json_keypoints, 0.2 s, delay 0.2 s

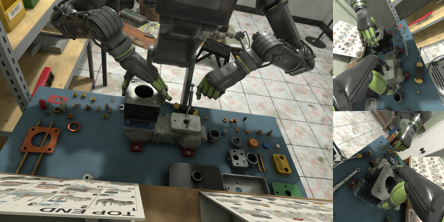R 427 -150 198, 19 2 -98, -2 100 2, 96, tips 17 -5 124, 21 109 120, 4 107 126, -13 107 121, -38 123 86. L 371 73 182, -1 0 -100, -31 95 0, 39, tips 15 -10 124, 15 -84 125, 7 -43 74, -10 -40 66, -21 -39 60. Base. Camera 891 -155 662, -66 13 -74, -1 98 18
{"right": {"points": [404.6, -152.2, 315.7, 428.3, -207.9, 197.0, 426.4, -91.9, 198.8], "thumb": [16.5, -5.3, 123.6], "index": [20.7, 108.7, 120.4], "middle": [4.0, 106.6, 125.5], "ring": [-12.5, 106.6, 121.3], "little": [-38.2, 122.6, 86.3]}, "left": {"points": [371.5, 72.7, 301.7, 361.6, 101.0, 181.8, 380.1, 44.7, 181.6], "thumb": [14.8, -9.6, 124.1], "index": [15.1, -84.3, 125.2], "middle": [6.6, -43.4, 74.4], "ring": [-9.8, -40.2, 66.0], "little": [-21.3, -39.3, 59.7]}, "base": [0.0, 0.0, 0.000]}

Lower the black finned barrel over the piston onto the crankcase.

{"right": {"points": [403.6, -151.8, 301.1, 427.1, -201.2, 182.5, 425.4, -98.0, 184.1], "thumb": [15.6, 51.1, 115.2], "index": [21.3, 74.4, 125.5], "middle": [4.5, 78.8, 125.2], "ring": [-12.5, 91.8, 123.4], "little": [-38.6, 122.9, 84.6]}, "left": {"points": [371.2, 72.8, 301.8, 361.4, 101.2, 181.9, 379.9, 44.9, 181.7], "thumb": [14.8, -8.8, 124.8], "index": [15.2, -84.5, 125.2], "middle": [6.6, -43.3, 73.6], "ring": [-9.9, -40.1, 65.2], "little": [-21.1, -39.3, 59.8]}, "base": [-0.1, -0.1, 0.000]}
